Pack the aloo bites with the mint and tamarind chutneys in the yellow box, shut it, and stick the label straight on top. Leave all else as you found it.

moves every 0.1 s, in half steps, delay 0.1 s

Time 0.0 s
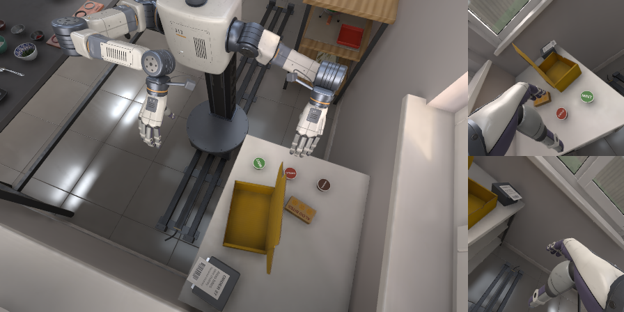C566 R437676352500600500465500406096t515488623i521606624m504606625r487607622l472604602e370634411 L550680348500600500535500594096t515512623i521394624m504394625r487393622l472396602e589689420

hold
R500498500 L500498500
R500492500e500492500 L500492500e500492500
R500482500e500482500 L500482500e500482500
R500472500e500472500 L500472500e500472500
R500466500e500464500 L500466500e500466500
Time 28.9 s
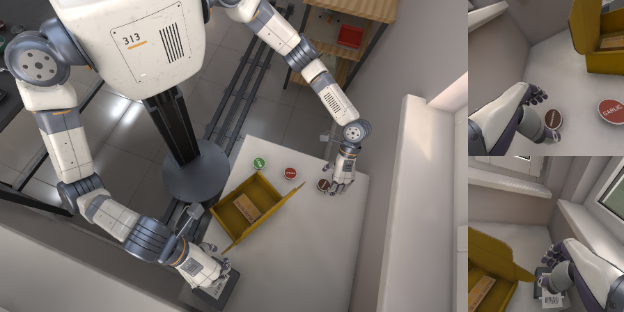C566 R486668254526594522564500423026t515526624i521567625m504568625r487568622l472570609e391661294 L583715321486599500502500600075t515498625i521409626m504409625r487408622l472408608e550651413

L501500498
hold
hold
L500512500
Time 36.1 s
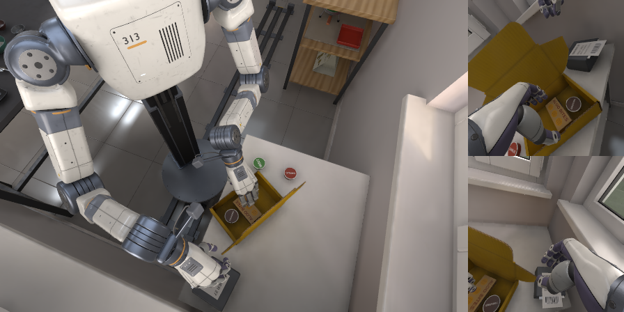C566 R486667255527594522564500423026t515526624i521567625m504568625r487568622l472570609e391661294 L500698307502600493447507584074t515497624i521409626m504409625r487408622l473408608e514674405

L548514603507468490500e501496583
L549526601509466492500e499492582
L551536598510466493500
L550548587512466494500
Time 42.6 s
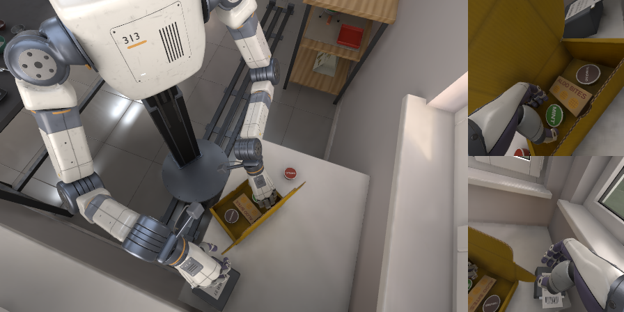C566 R486667255526594522564500423026t515526624i521567625m504568625r487568622l472570609e391661294 L519717308513599503463502593062t515492624i521415625m504414625r487414622l472413610e523671410

R534504528490500507500 L498456503477492500500
R555506546483502510500 L495448504470490500500
R576508559478502513500 L489442504465488496500
R585508566475502516500 L483444502464488498500
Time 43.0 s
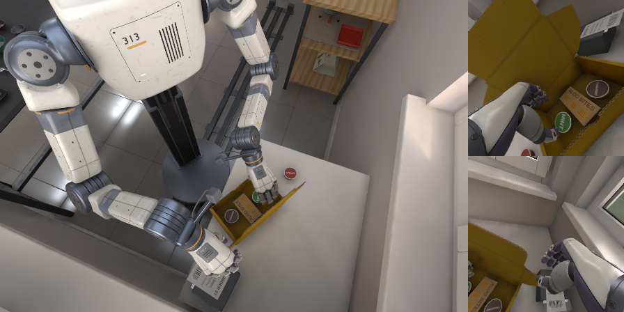C566 R494669261521597513563497423026t515526624i521567625m504568625r487568622l472570609e397662295 L518706308514598486457519588062t515492624i521415625m504414625r487414622l472413610e523671416

R583510567475502516500e577488500 L478458496466488499500
R578510563476502515500e570478493 L474478491466488499500
R563512549482500511500e560484500 L475508486467490500500
R545516536488500506500e545494513 L478542483470492503500
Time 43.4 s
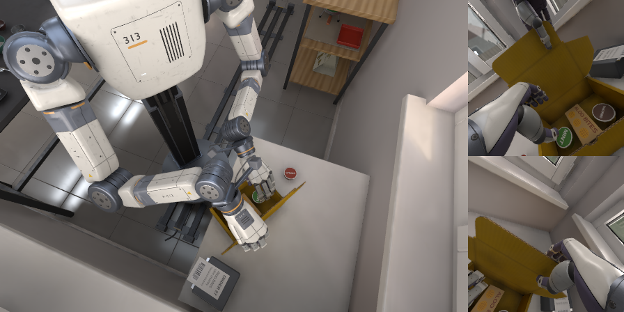C566 R509671272511599498563491423026t515526624i521567625m504568625r487568622l472570609e413660296 L514699307516593466451538578062t515492624i521415625m504414625r487414622l472413610e514673424

R529520524495500504500 L484556485476494505500
R521524518 L488548493484496505500
R515526514499500502500 L490532503489496504500e477504510
R514524511 L487518510e486500515
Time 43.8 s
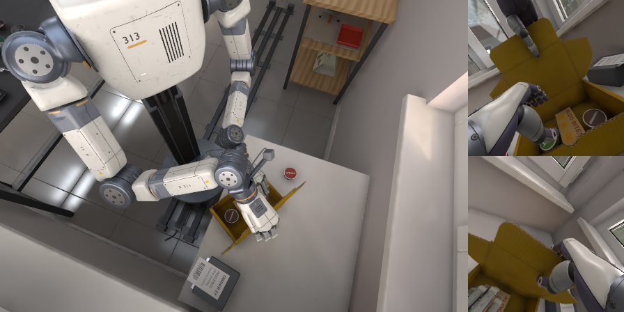C566 R517675279507599492563490423026t515526624i521567625m504568625r487568622l472570609e420660298 L510708304515585450445549568062t515492624i521415625m504414625r487414622l472413610e504675427

R511516506497500498500 L489508512
R506508502493500492500 L494504508t500501500
R501502498487500488500
R504502495480500483500t500501500 Lt500503500
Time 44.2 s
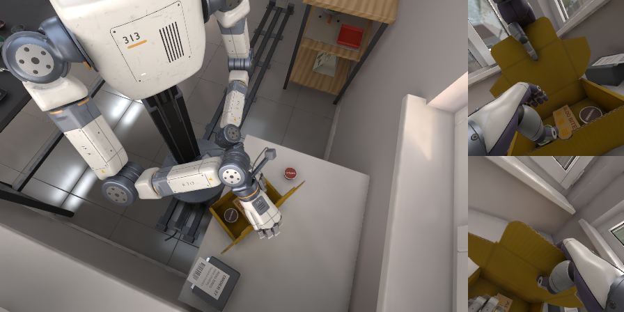C566 R519678279510599488563485424027t515525625i521567625m504568625r487568622l472570609e420661300 L508709306515585449445550567060t515489624i521415625m504414625r487414622l472413610e501675429

R505504494474500478500 Lt500504500
R504506495471500476500
R501508496471502476500t500504499 Lt500505500
R501512496472502474500t500505499
